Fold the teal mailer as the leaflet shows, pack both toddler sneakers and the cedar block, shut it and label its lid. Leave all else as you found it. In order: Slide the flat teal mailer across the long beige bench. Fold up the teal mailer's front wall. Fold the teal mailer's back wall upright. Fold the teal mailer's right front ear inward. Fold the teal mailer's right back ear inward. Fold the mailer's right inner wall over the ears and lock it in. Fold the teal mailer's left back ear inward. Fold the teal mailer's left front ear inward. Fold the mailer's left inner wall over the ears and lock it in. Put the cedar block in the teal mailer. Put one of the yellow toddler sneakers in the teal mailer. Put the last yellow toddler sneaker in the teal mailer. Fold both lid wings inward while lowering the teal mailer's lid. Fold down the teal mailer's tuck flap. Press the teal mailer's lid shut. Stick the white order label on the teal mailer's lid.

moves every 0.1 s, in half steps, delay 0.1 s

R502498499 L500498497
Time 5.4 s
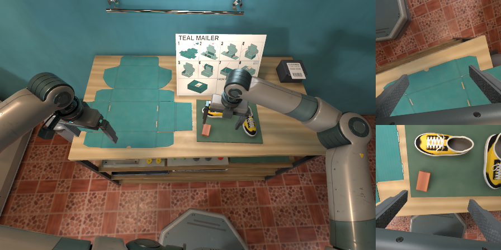C563 R542679340500600500598500482128e619621305 L424661316500600500402500518128e382593242

R502496499 L500494497
R502488499e496492501 L503488498e501490504
R502476496e498480501 L503476498e501478504
R502462496e498466501 L503462498e501462504
R502450496e498454501 L500450497e501452504
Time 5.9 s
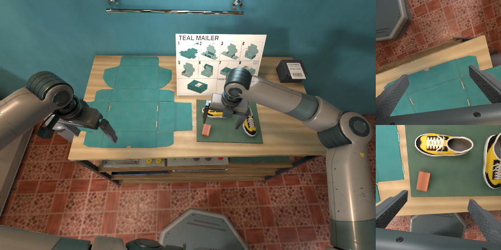C563 R542677340500600500598500482128e619618305 L424658316500600500402500518128e382590242

R502438499e496444501 L500438497e502442503
R502432499e496440501 L500430497e504438502
R502434499e496442501 L500434497e502440503
R502436496e496442501 L502436496e502440503
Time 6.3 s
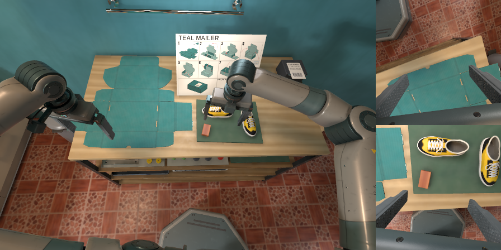C563 R542667340500600500598500482128e619609305 L424649316500600500402500518128e382581241

R500440497e496444501 L500440497e501442504
R500440497e496444501 L502440499e501442504
R500444497e496446501 L502442499e501444504
R503442498e497448500 L502442496e501444504
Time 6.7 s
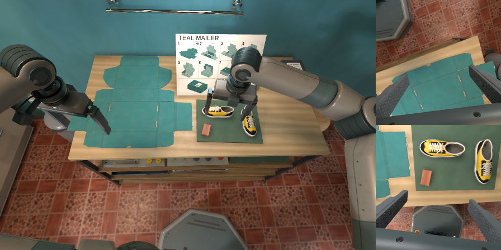C563 R542657340500600500598500482128e618599305 L424639316500600500402500518128e382571241

R503442498e497446500 L502440496e501444504
R503442498e498446501 L502442496e501444504
R500442497e496446501 L500442497e501444504
R500442497e496446501 L500442497e501444504
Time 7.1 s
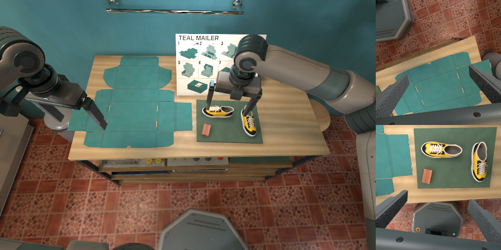C563 R542648340500600500598500482128e619590305 L424630316500600500402500518128e382562241

R500442497e496446501 L500442497e501444504
R500442497e496446501 L503442498e501444504
R502444496e497448500 L503444498e501444504
R503444498e497448500 L503444498e501446504
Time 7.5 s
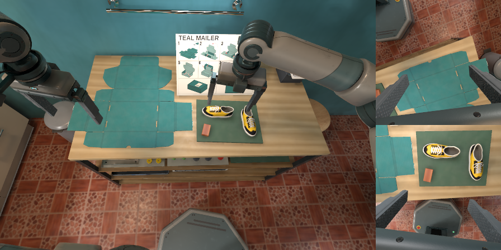C563 R542638340500600500598500482128e618581305 L424620316500600500402500518128e382553241

R503448498e498450501 L500446497e501448504
R502448499e496450501 L500446497e501448504
R500448497e496450501 L500446497e501448504
R500448497e496452501 L502448496e501448504
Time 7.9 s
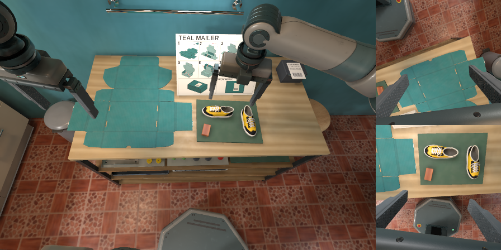C563 R542631340500600500598500482128e619573305 L424612316500600500402500518128e382545241

R502454496e497454502 L502454496e499452506
R502464496e498464501 L502464496e498460507
R503478498e498478501
L503488498
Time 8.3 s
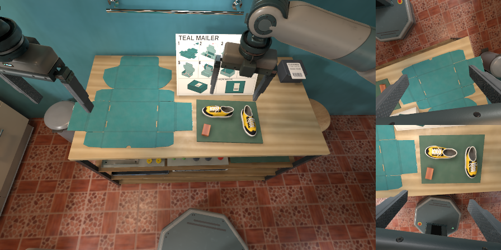C563 R542624340500600500598500482128e619566305 L424606316500600500402500518128e382538242

hold
hold
hold
hold
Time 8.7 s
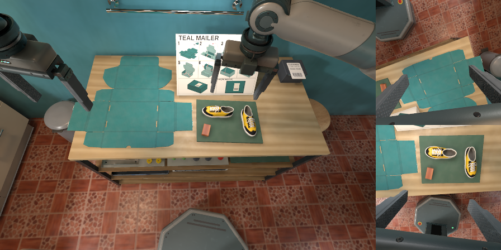C563 R542623340500600500598500482128e619566305 L424605316500600500402500518128e382538242

B500501500
B500506502
B500514505
B499524508
B499533511
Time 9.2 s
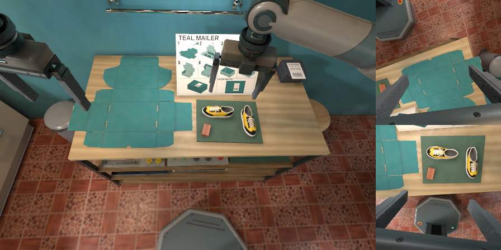C563 R538623341500600500599500483128e612565307 L420605315500600500401500517128e376538240

B499541513
L495500496 B499547516
B498553518
B498557519
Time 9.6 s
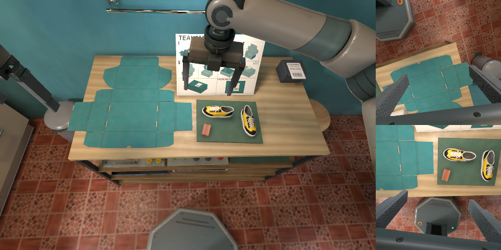C563 R513623343500600500599500488128e587565313 L397605313500600500401500513128e355538236

B498561520
B498563522
B498564522
B498562521
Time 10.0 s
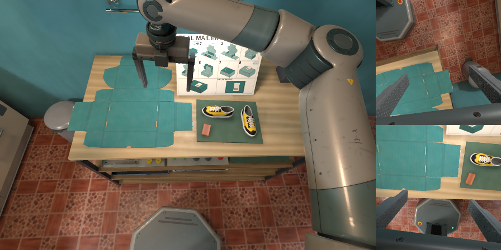C563 R478623345500600500600500494128e554565319 L364605308500600500400500506128e326538228

B498560520
B498557519
B498552518
B499546516
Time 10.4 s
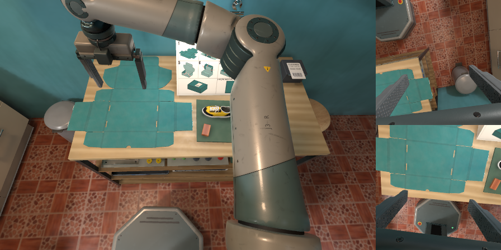C563 R445623345500600500600500499128e524565323 L333605301500600500400500501128e301538220

B499538513
B499531510
B499522507
B500513504
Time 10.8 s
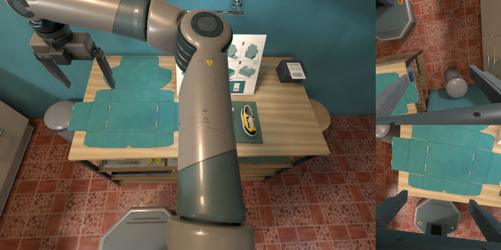C563 R423623344501600500600499503128e506565325 L313605295500600500400500497128e287537214

hold
hold
hold
hold
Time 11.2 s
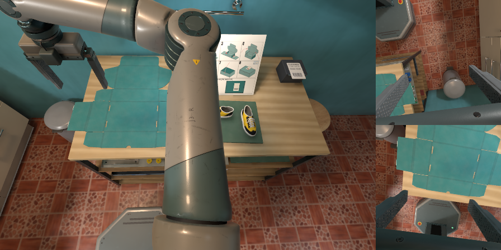C563 R422623344500600500600500503128e505565325 L312605295500600500400500497128e286537214

hold
hold
hold
hold
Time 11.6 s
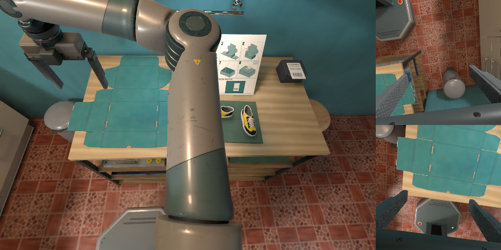C563 R421623344500600500600500503128e504565325 L311605295500600500400500497128e286538214

hold
hold
hold
hold
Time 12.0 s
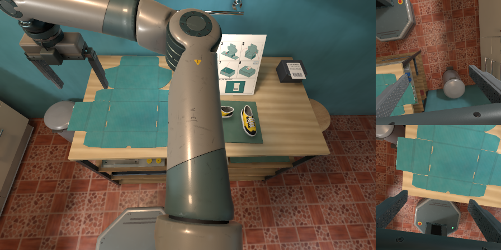C563 R422623344500600500600500503128e505565325 L312605295500600500400500497128e286538214

R528526484505506514500 L514520492501486494500
R553554470512512529496 L526540485500470490500
R578576457516516541500 L540558480501458484500
R583582450516518545488 L545560476500454483493
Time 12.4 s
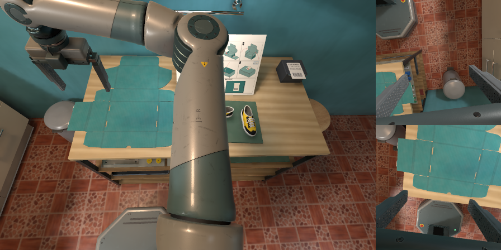C563 R426629341492600504600508500128e520572325 L314609294504600500401504487128e284541213

R583582448516518545500 L543564478501454482500
R578584447516518545480 L540566477501454482496
R578584447516518545500 L539568478500454483500
R579584448515518546481 L542566479500452483495
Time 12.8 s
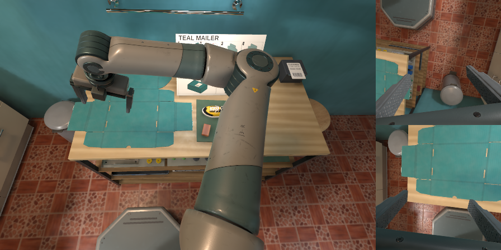C563 R439642334468593516594533492108e549589316 L320620291513599503408514462117e283547208

R582584449514518545500 L548566484500452483500
R583584450515518544492 L554568489498454481495
R582584449516518545500 L563572498497454480500
R579584448516518545492e632592326 L572574506496456481494
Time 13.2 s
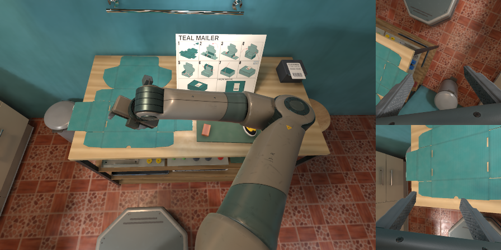C563 R452656326448581528581557487092e574609295 L328631289522597507424522439107e282548207

R570584447518518544500e616572328 L584576519493458480500
R561580444517518542493e593552340 L593572530493462480492
R544570445516516538500e566540368 L588564537492470483500
R529558446514512532500e542536393 L576550538492478486500
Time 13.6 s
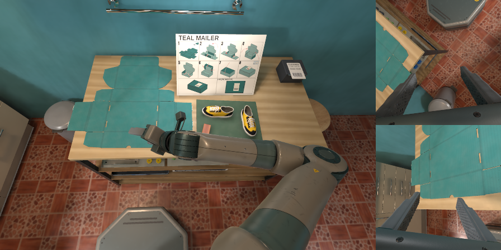C563 R464672317433560543561578485077e591619268 L343645293532594509444527421093e278565215

R518548451510510527500e526540411 L568540537494482489500e502706559
R511546452509510526492e515546416 L562534536493486490492e514684562
R505542454510510523500e506556418 L559528536494488492500
R500540453510508523500e497564410 L559526536494492492500
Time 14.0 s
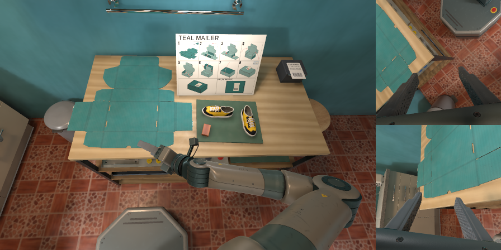C563 R466679310428549549549586486069e594626254 L352651298536593509453526416085e279595225

R498538454510508523500e492572399 L558526537495492494500
R495536454510508523492e486574391 L556526535495494494491
R495536456508510521500e480572390 L554524532495494494500
R493534458509510518500e473570388 L550522530495494494500
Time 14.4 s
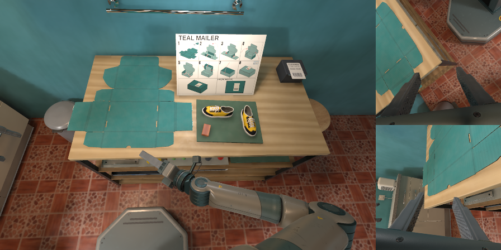C563 R465685303425537555537592489061e593637237 L362655305540592507457525413076e285611235

R494532459509508518500 L549520528495492494500
R492532459509508518500 L546520528495492494500
R490532460507508520492 L546520528495492494492
R489536466506508518500 L546522528495494494500
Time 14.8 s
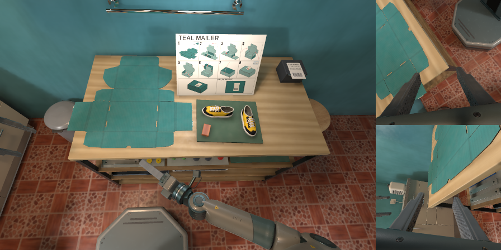C563 R464690297424526559526596492053e586649215 L369659310543590506462524411068e290620242

R493540470508508517500 L547522530495494494500
R495544474508510517500e339580303 L547522530495494494500
R496546475508510517492e333564331 L548522531495492494492
R490554480508512521500e328556371 L560528537494490492500
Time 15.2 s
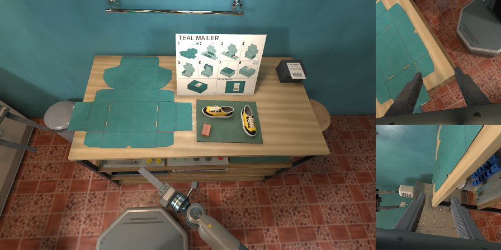C563 R462697292424516563516599495045e563663184 L377663314546589504466522409060e295627249

R479568488510514527500e309558406 L578538551491488492500
R476566495510514527500e327550440 L596546561489486488492
R484542499507510520500e383532470 L607550570488484487500
L610552570489484486492
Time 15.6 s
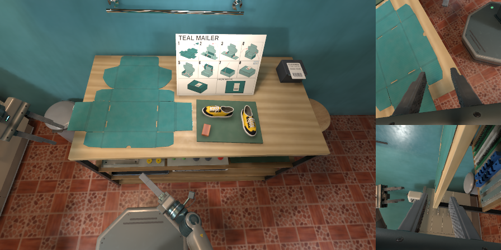C563 R459707290427502568502600499045e535671172 L389669323551586503473519406052e307638259

L614554572489484486500
R500500497 L614554572489484486492
L614554572489482486500
L612554573489482486492
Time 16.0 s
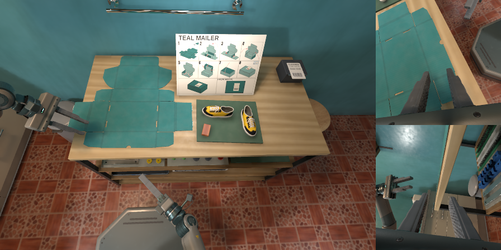C563 R458708290428500569500600500045e533671172 L407678335557582501483513402036e323647269

L612554573489482486500
L610556570489482486492
L609560566489482486500
L598564554489484486492
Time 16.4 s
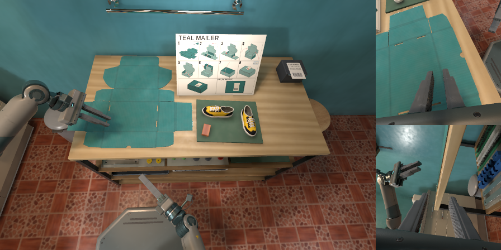C563 R458708290428500569500600500045e533671172 L426688347564577501493507400020e339653277

L582568539490484487500
L561568522493486490496
L542566509494490492500
L527558502498492494494
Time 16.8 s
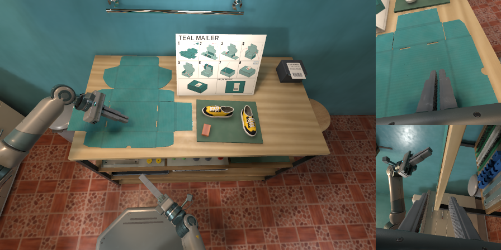C563 R458708290428500569500600500045e533671172 L439699353569572501501501400006e351658279

L513548500
L504534499
hold
L500508493500500500500
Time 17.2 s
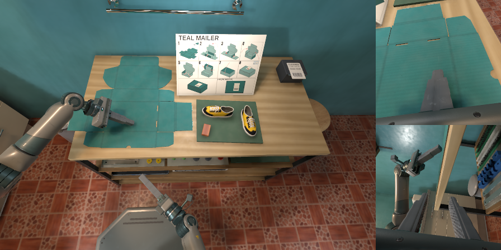C563 R458708290428500569500600500045e533671172 L441706353571571503504500400000e353661277

L500508480
L501508462
L503508440
L502508426
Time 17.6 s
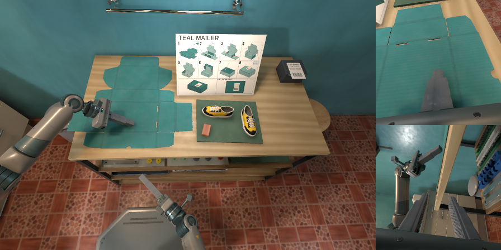C563 R458708290428500569500600500045e533671172 L442706351571570503504501400000e352662274

L502508416
L502510413
L501508412
L503508410
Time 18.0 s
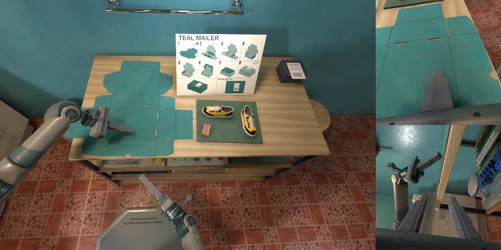C563 R458708290428500569500600500045e533671172 L442706339571570504504501400000e347666265

L503508410
L503508418
L503508428e477508460
L501508444
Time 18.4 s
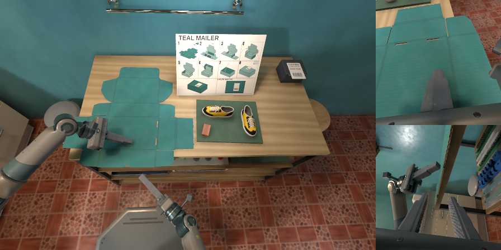C563 R458708290428500569500600500045e533671172 L442706326571570504504501400000e343668256

hold
L491492482
L474462492
L449436506498500501514
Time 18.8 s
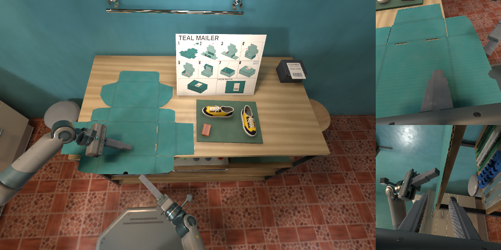C563 R458708290428500569500600500045e533671172 L442706321571571503504500400000e340668255

L421420522
L401426532500500500535
L389432538
L386436541500502500521
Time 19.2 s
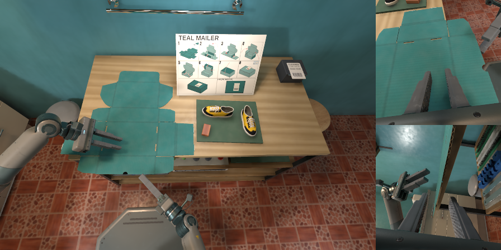C563 R458708290428500569500600500045e533671172 L427693326571571503504500400035e330661257

L384438542
L386438541500502500520
L386436541500500500500
L387436542500500500521
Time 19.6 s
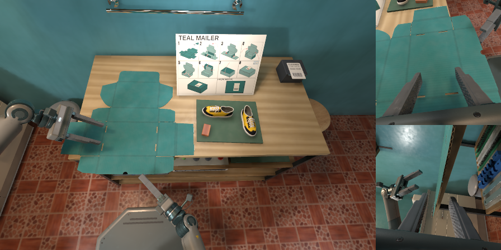C563 R458708290428500569500600500045e533671172 L411684332571571502503500400076e320652259

L387436542
L385436544500500500531
L386438541
L405446534
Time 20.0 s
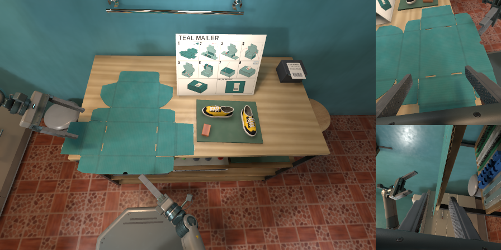C563 R458708290428500569500600500045e533671172 L392674339571571502504500400128e313643261

L440466520
hold
hold
hold
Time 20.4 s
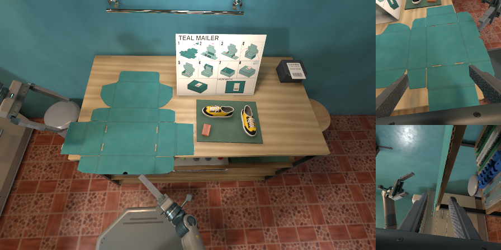C563 R458708290428500569500600500045e533671172 L382669343571570502503500400128e310640262

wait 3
R503498498 L503496498
hold
hold
L503498498
hold
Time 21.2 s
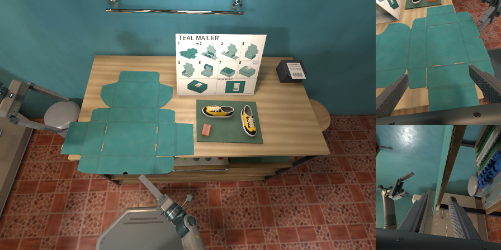C563 R458708290428500569500600500045e533671172 L382669343571571502503500400128e310640262

hold
R488498524
R474498549500502500496
R464496569
R464498572500502500492
R470496560500502500500
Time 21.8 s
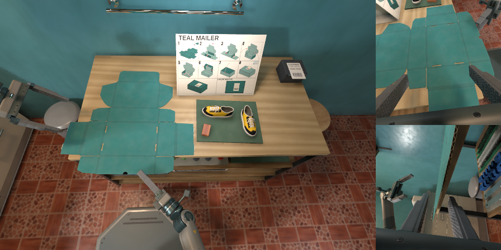C563 R454708298428500570500600500033e532675180 L382669343571571502504500400128e310640262

R479496546
R489498526
R496498511
hold
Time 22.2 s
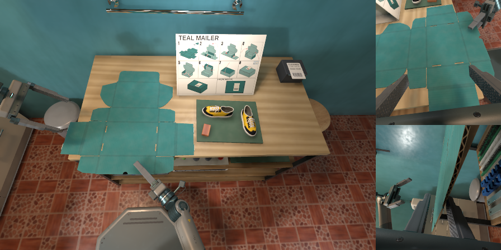C563 R451708305429500570500600500034e531677185 L382669343571571502503500400128e310640262

R502498499500500500496
hold
R502500499500500500470
hold
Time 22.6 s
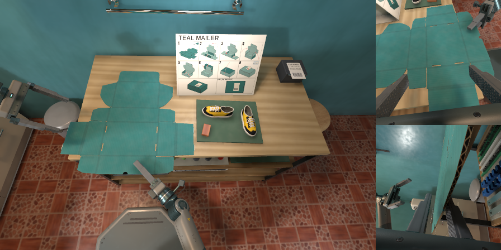C563 R451708305429500570500600500015e531677185 L382669343571571502503500400128e310640262

hold
hold
R502496499497500500500 L502498499497500500500
R501492494484500499500 L503504498485496494500
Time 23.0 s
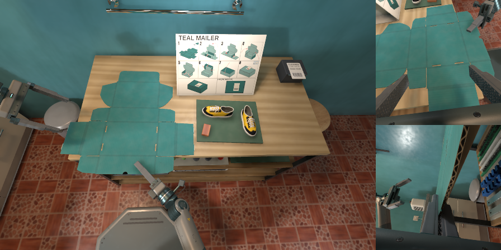C563 R451708305429500570500600500003e531677185 L382669343571571502503500400128e310640262

R501488492470498500500 L503512498473494488500
R501484484458498501500 L503518498461490482500
R503484478453496500500 L503520498457490480494
R504484472451496502500e669442635 L505520496456490478500
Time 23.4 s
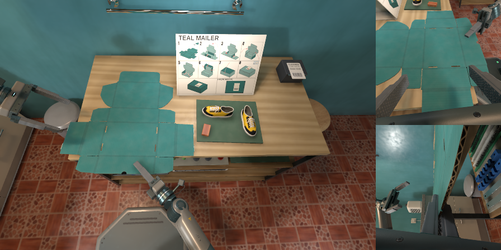C563 R450706304430513570500598481003e549673194 L382671343577564493507481402128e313641265

R506488465450494500500e648438641 L502520496456490478490
R507492462449494498500e617438632 L502520496456490478500
R504492462447494500500e591442622 L502520496456490478496
R502492463447494500500e570448610 L502520496456490478500
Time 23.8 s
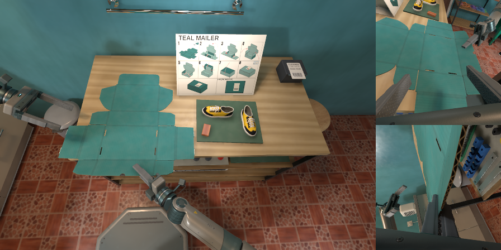C563 R451703299429531563500590456003e570664213 L382675342585550483508456411114e318643269

R502492466447494500500e554454602 L502520496454490479496
R503492470447494500500e541460594 L502520496454490479500
R502492479447496500500e530466587 L502520496456490481496
R500496487447496500500e517472582 L502520496457490480500
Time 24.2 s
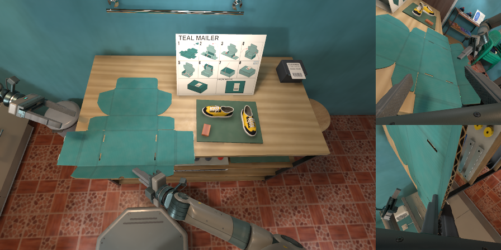C563 R452702295428548550501574432003e577658227 L382679342591534477506434425106e324646273

R500500493449498498500e508478581 L502518496460490480494
R498508501449498498500 L502514496469492486500
R499514506449498498500
R498524511446498498500
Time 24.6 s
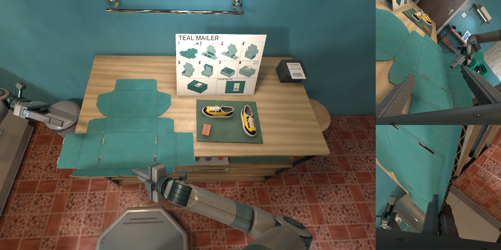C563 R451702295428560535503553415003e578654239 L383681342595521476502420440100e329647276

R499526516446498498500 L502498499
R498526521446500498500
R499524526449502498500
R498524531449502498500
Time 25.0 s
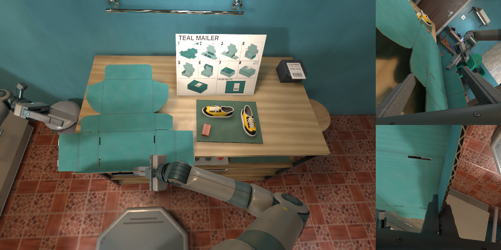C563 R451707298429570512504522402003e577649255 L383681342595521476503420440100e329647276

R500520533454502499500
R499512528467502500500
R499506518
hold
